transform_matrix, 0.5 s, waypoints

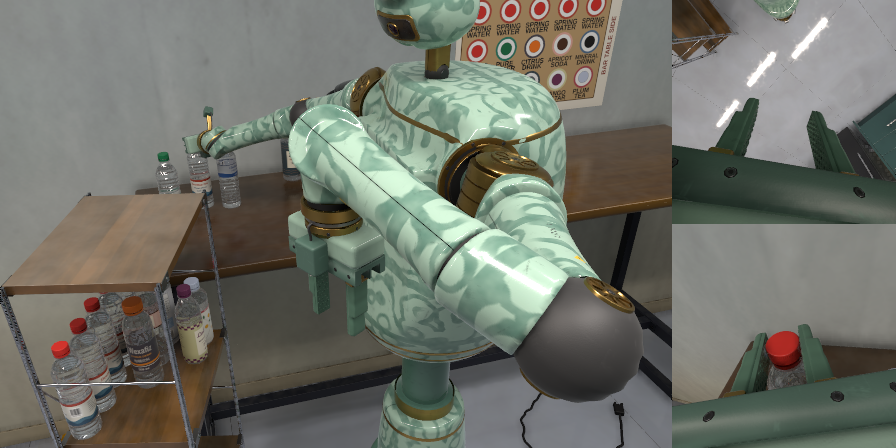R 407 -869 1270, 32 -91 -24, -94 -34 1, 29. L 252 289 1429, -1 1 -100, -47 88 1, 50. Base. Camera 379 815 1839, -21 -86 -47, -97 25 -3
right matrix: 0.090 -0.942 0.324 0.407 -0.227 -0.336 -0.914 -0.869 0.970 0.008 -0.244 1.270; gripper: 0.029
left matrix: -0.882 -0.472 -0.010 0.252 -0.472 0.882 0.008 0.289 0.006 0.012 -1.000 1.429; gripper: 0.050
base: 0.000 0.000 0.000

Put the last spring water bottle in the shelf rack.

right matrix: 0.147 -0.828 0.542 0.408 -0.191 -0.561 -0.805 -0.783 0.971 0.015 -0.241 1.289; gripper: 0.020
left matrix: -0.881 -0.472 -0.012 0.252 -0.472 0.881 0.006 0.289 0.008 0.011 -1.000 1.429
